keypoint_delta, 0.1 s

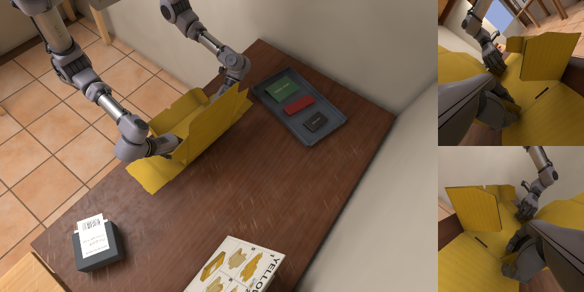R -128 938 489, 27 96 -3, 69 -17 70, 26, tips 15 26 124, 22 68 125, 5 68 125, -13 67 121, -33 69 109. L 43 947 664, 5 96 -27, 65 17 74, 0, tips 13 -38 124, 21 -51 124, 5 -52 125, -11 -54 122, -30 -56 109. Base. Camera 1769, 4 87 48, 100 -5 0

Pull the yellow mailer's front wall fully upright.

R490483506500500504500499503t500500500i500500500m500501500r500500500l500500500 L500502501502501504497500497t503488496i499506497m500503499r500503499l502501500 B500500500
